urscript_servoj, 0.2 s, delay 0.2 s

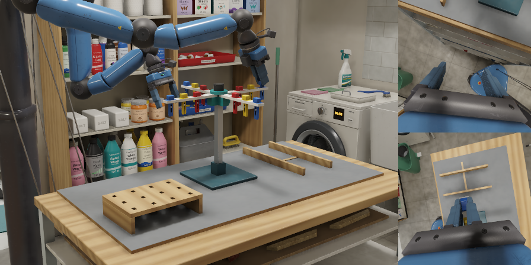R joints -13 65 38 13 -81 151, 793 3 324, 31 29 -90, 68 -73 0, 15. L joints 4 -8 135 11 -105 143, 422 196 197, 36 -16 -92, -60 -80 -9, 84. Torso joints 824. Base. Camera 843 -1802 612, -14 96 -26, 99 15 0
servoj([-0.2340, 1.1362, 0.6673, 0.2184, -1.4190, 2.6320]) # right
rq_move(215) # right
servoj([0.0637, -0.1441, 2.3484, 0.1919, -1.8394, 2.5016]) # left
rq_move(26) # left
set_torso([0.824])
set_base([0.000, 0.000, 0.0000])

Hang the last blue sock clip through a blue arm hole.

servoj([-0.2344, 1.1325, 0.6515, 0.2187, -1.3998, 2.6284]) # right
rq_move(141) # right
